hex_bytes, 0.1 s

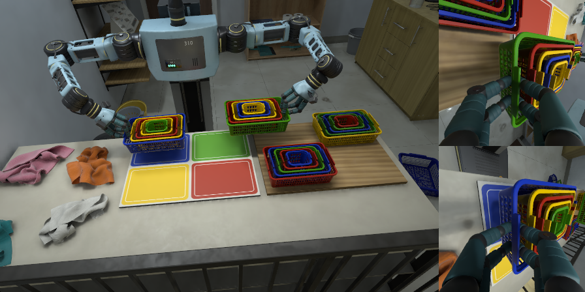R -415 682 805, 60 80 5, 79 -60 6, 0, tips 19 -5 130, 19 7 131, -19 7 131, -19 -5 130. L 232 631 848, -62 79 -4, -79 -62 -5, 0, tips 19 7 130, 19 -6 130, -19 -6 130, -19 7 131. Base. Camera 806, -4 70 72, 100 5 0

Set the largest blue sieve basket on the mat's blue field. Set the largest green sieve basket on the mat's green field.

8007B186882C7F77F6FFF800800800800800800800800800800800800800800800800800800FFF800800800800800800800800800800800800800800800
